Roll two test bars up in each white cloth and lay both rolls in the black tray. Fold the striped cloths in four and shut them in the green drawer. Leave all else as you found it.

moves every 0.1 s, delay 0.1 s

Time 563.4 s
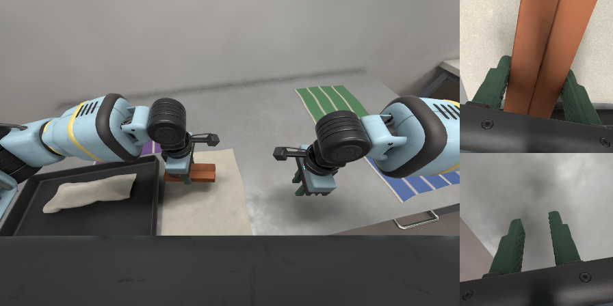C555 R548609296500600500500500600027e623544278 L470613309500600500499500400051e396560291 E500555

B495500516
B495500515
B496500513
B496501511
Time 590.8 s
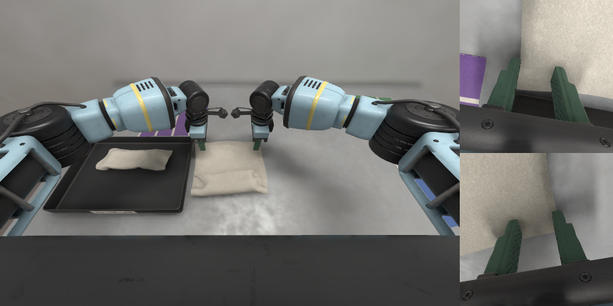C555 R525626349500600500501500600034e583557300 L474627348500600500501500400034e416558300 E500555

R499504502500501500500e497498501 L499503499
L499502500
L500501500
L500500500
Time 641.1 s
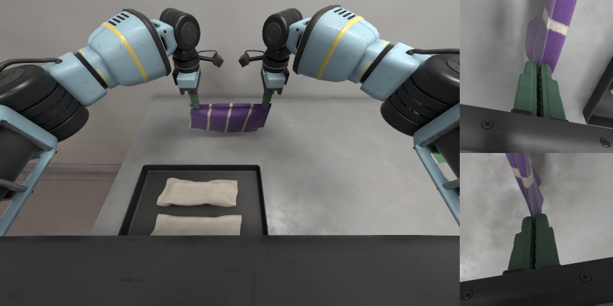C555 R531589363499600501500499600002e579539303 L472591363501600500500500400003e423543303 E500555

R500490499 L499490499
R500495499 L499495500
R500499500
hold
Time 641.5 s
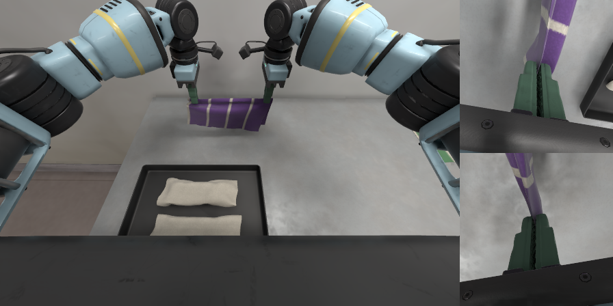C555 R531585363499600501499499600002e579536302 L472586363501600500500500400003e423540303 E500555

L500500500
hold
hold
B500498500
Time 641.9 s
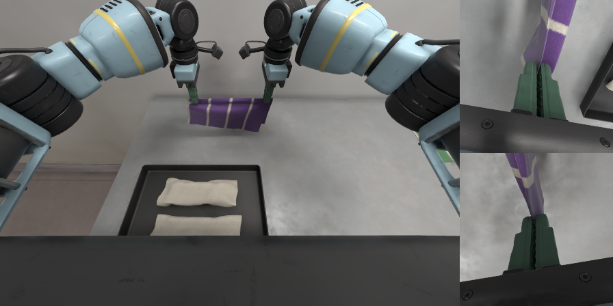C555 R531585363500600501500499600002e579536302 L472586363501600500500500400003e423540303 E500555

B499496500
B499494500
B498492500
B498490500
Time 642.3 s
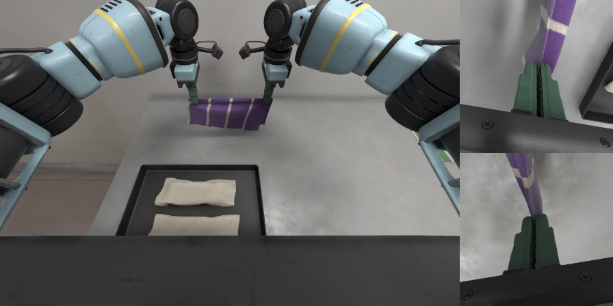C555 R531585363500600501499499600002e578536302 L472586363501600500500500400003e423540303 E500555

B497488500
B497486500
B497484500
B496482500
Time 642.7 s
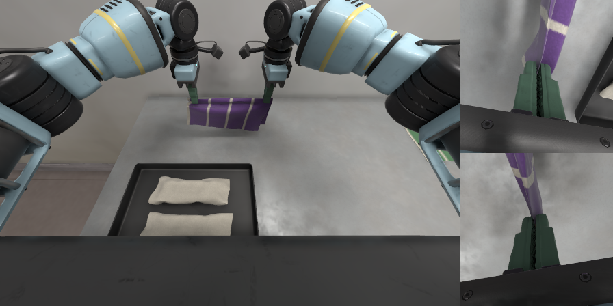C555 R531585363500600501499499600002e578536302 L472586363501600500500500400003e422540303 E500555

B496480500
B495478500
B495476500
B495475500
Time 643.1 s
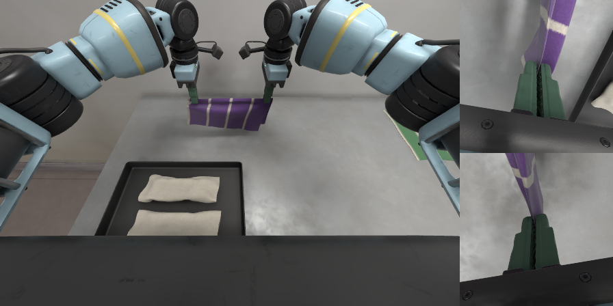C555 R531585363500600501500499600002e578536303 L472586363501600500500500400003e422540303 E500555

B494473500
B494472500
B494470500
B493469500
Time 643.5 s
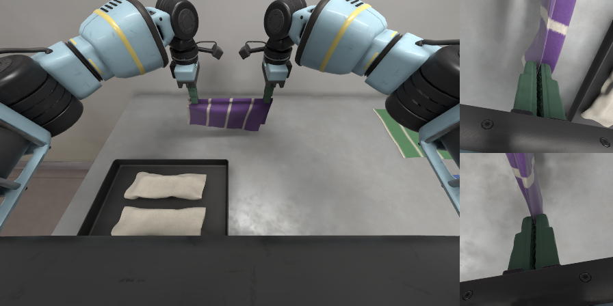C555 R531585363500600501499499600002e577537303 L472586363501600500500500400003e422540303 E500555

B493467500
B493466500
B493465500
B492464500
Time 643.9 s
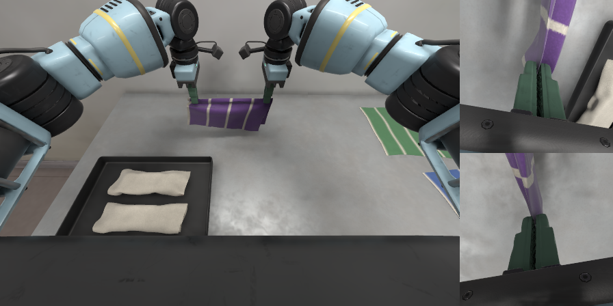C555 R531585363500600501499499600002e577536303 L472586363501600500500500400003e421540303 E500555

B492463500
B492462500
B492461500
B492461500
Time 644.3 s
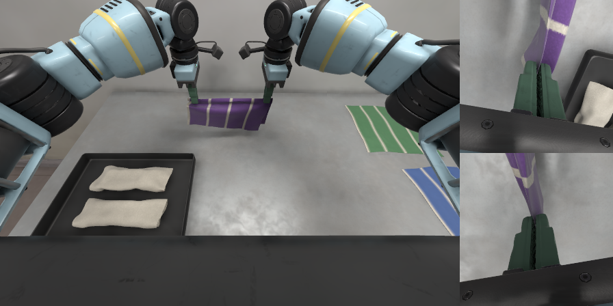C555 R531585363500600501499499600002e577536303 L472586363501600500500500400003e421540304 E500555

B492461500
B492460500
B491460500
B491460500
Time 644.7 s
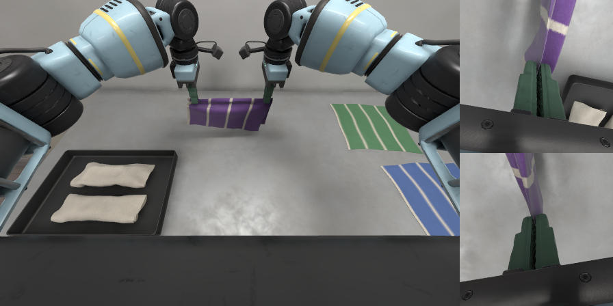C555 R531585363500600501499499600002e577536303 L472586363501600500500500400003e421540303 E500555

B491459500
B492459500
B492460500
B492461500
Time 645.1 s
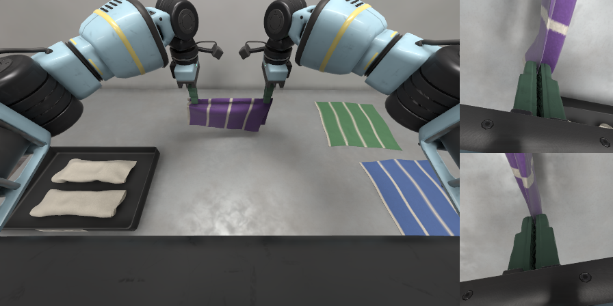C555 R531585363499600501499499600002e577537303 L472586363501600500500500400003e421540304 E500555

B492461500
B492461500
B492462500
B492462500
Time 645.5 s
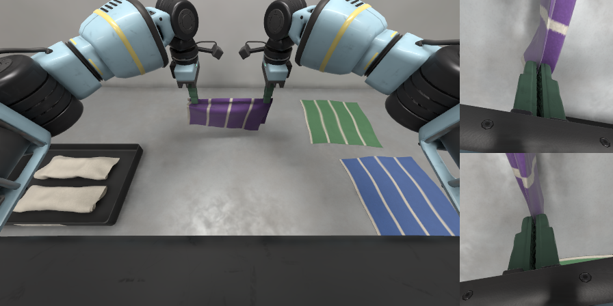C555 R531585363500600501499499600002e577536303 L472586363501600500500500400003e421540303 E500555

B492463500
B492465500
B493466500
B493467500
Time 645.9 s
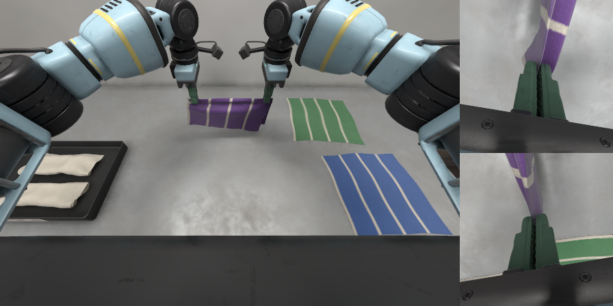C555 R531585363499600501499499600002e577536303 L472586363501600500500500400003e421540303 E500555

B493468501
B493469500
B494470500
B494472500
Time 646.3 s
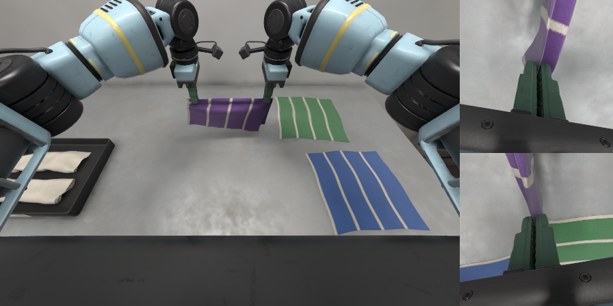C555 R531585363500600501499499600002e577536303 L472586363501600500500500400003e421540303 E500555

B495474500
B495476500
B495477500
B495479500
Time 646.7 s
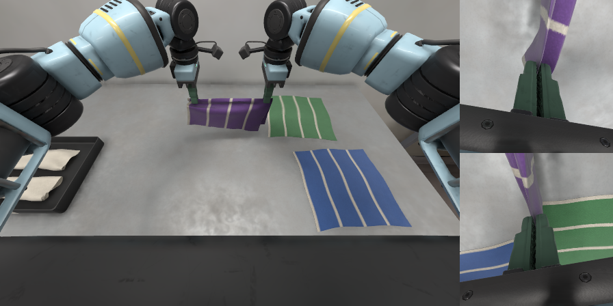C555 R531585363499600501499499600002e578536303 L472586363501600500500500400003e422540303 E500555

B496481500
B497483500
B497485500
B497487500
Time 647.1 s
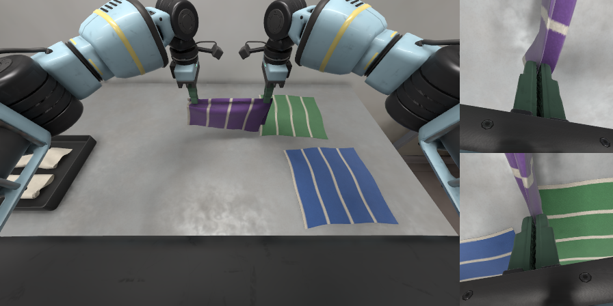C555 R531585363499600501499499600002e578536302 L472586363501600500500500400003e422540303 E500555

B498489500
B498491500
B498493500
B499495500
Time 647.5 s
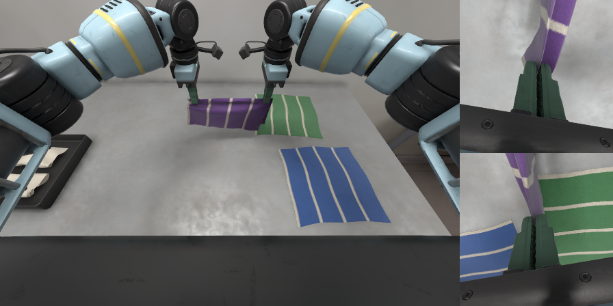C555 R531585363499600501499499600002e578536302 L472586363501600500500500400003e423540303 E500555

hold
hold
hold
hold
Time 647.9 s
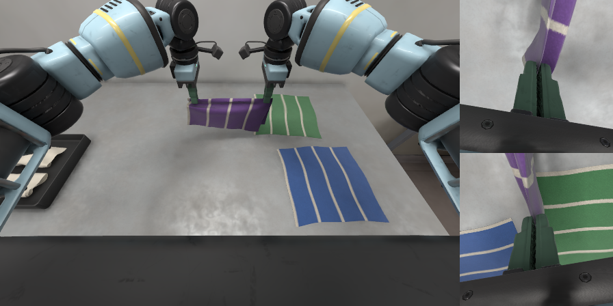C555 R531585363499600501499499600002e579536302 L472586363501600500500500400003e423540303 E500555

hold
hold
R501500499500498500500 L502500496500498500500
R502500498500496500500 L505500491500496500500
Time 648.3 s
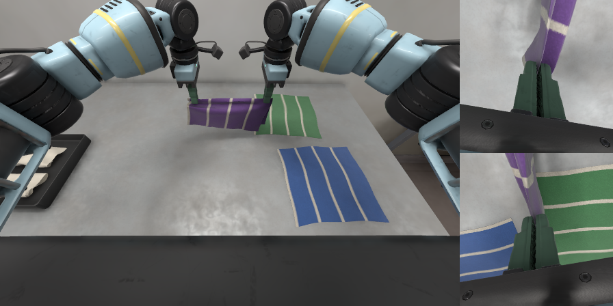C555 R531585363500600501499499600002e579536302 L472586362501600500501500400003e423540303 E500555

R503500497500493500500 L509500483500493500500
R505499495500490500500 L513499476500490500500
R506499494500487500500 L516499469500487500500
R507499493500485500500 L518499465499485500500
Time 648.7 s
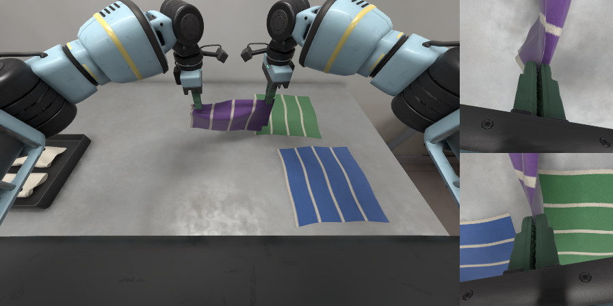C555 R533585361500600501487499599002e581537302 L476586354501600501513501401003e420541302 E500555

R507499493499484500500 L519499464499484500500
R508499493499484500500 L520499464499484501500e498499499
R507499493500484500500 L520499464500484500500e500498500
R508499493500484500500 L520499463500484500500e503500501
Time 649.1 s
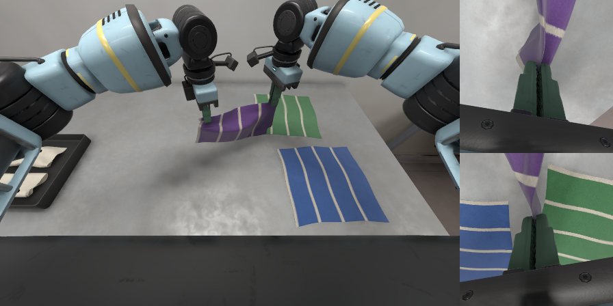C555 R536585358500600500463500593002e586537301 L485586338500600500536500407003e418542302 E500555

R507499493500484500500 L519500463499484500500e504501501
R507499493500484500500 L519499464499484500500
R507499493500484500500 L520499465500484500500
R507500492499485500500 L520500465500484500500
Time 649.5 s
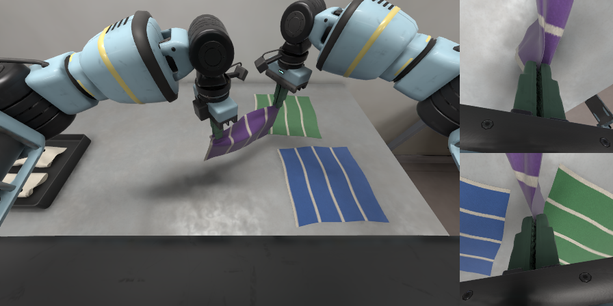C555 R539584355500600500442499581002e591537299 L494585322500600500558500418003e419541302 E500555

R505500492499485500500 L521500468500484500500
R502500492500484500500e507496497 L522500470500484500500
R499501491500484500500 L523501474499484500500
R498501490500484500500 L524501476500484500500
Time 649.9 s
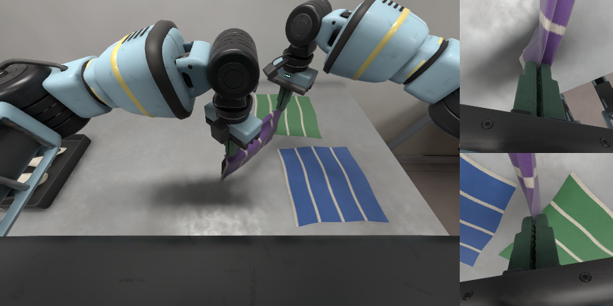C555 R540584352500600500424500565002e595537298 L503585308500600500576500434003e426542303 E500555

R497502490500484500500 L525502477500484500500
R496501490500484500500 L526502478500484500500
R496501489500484500500 L526502478500484499500
R496502489500484500500 L525502478500484499500
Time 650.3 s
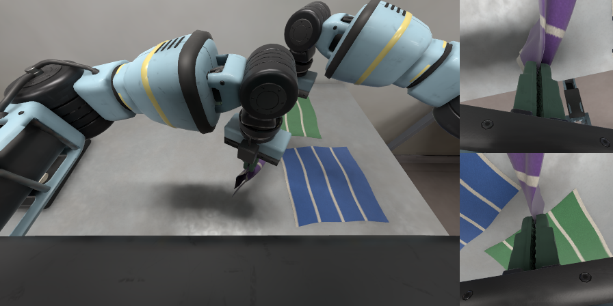C555 R539585347500600500411500545002e597537297 L514586298500600500589500455003e437542304 E500555

R496502490500485500500 L525502478500484500500e527496498
R496502490499485501500 L525501478500484500500
R496501490499484501500 L525501478500484500500
R496502490500484500500 L525502479500484500500
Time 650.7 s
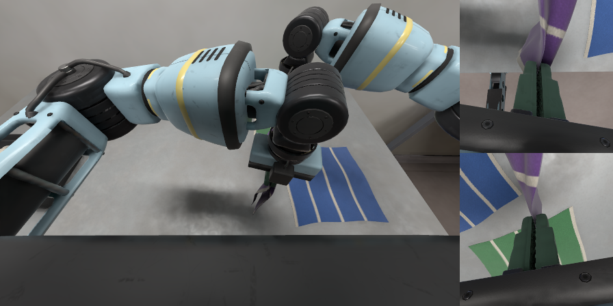C555 R537586343500600500403500523002e598538296 L525587289500600500597500477003e449541304 E500555

R496501491500486500500 L523502481500486499500
R497501492500488500500 L519501483500488499500
R498501494500491500500 L513501488500492500500
R499501497500495500500 L508501493500495500500
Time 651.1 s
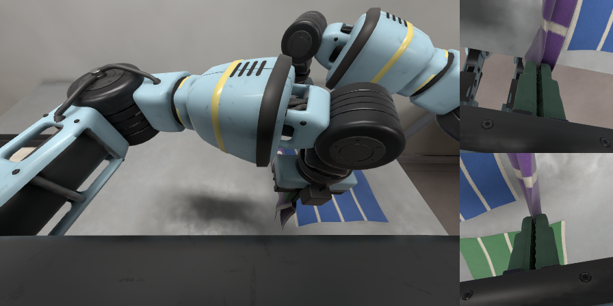C555 R536587339500600500400500503002e599539296 L534588281500600500600500497003e460541301 E500555

R499500499 L504500496
hold
L500500499500500500500
hold
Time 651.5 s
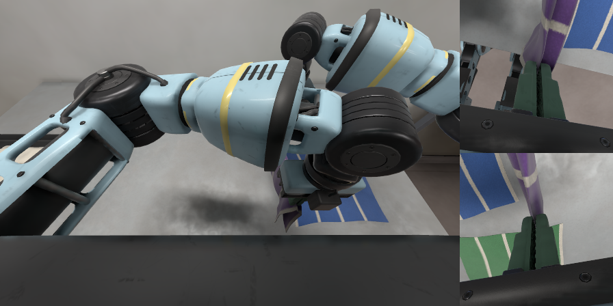C555 R536587338500600499400500500002e599539296 L536588279500600500600500500003e462541300 E500555

hold
R499502501 L499502501
R498505502 L498505502
R496510504501499500500 L496509503
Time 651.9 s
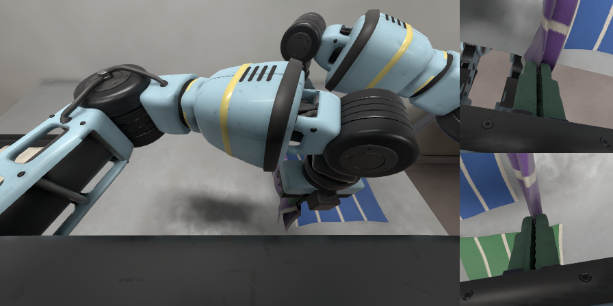C555 R535587338500600500400500500002e599540296 L536588280500600500600500500003e462542301 E500555

R494513505e493502504 L494512504
R491515505501500499500 L490515504500500499500
R488516504 L487517504
R485516503501500498500 L485516502499499498500
